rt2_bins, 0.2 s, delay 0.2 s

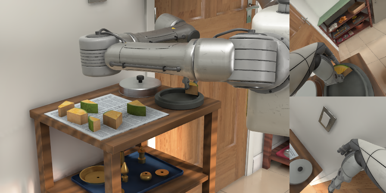R 585 -381 329, 0 0 -100, 100 0 0, 104, tips 9 -10 133, 25 112 135, 7 113 135, -11 113 131. L 388 -252 58, 0 -1 -100, 21 98 -1, 19, tips 14 -24 134, 16 -70 136, 7 -48 69, -11 -46 62. Camera -114 1210 546, 40 -86 -33, -91 -42 -1

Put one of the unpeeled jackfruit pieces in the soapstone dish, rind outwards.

0 128 128 128 128 128 128 0 128 128 128 128 128 128 128 128 128 128 128 128 128 128 125 128 128 128 244 128 128 128 128 128 128 128 128 128 128 128 128
